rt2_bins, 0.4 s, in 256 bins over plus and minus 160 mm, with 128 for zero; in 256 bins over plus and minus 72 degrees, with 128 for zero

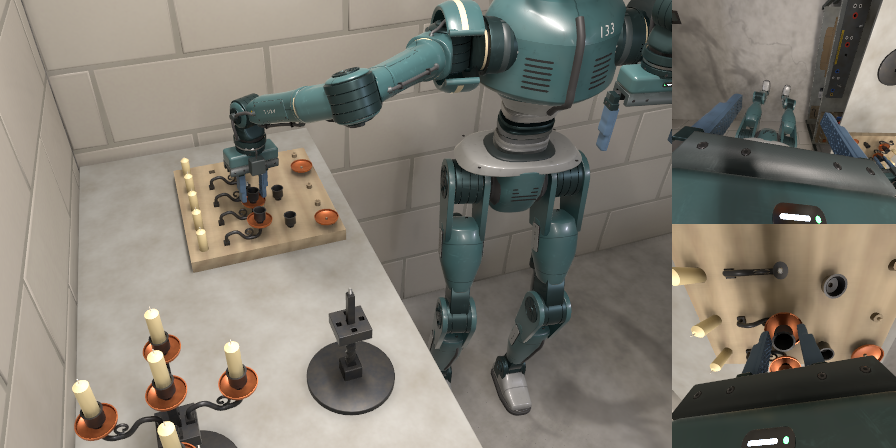R 74 -652 959, 1 -6 -100, -38 92 -5, 37. L 417 -4 1257, 0 0 -100, 0 -100 0, 110. Base. Camera 1214 -563 1780, -77 7 -63, 10 99 -2

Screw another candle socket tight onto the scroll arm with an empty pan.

0 128 128 128 129 133 212 170 128 128 128 128 128 128 0 128 128 128
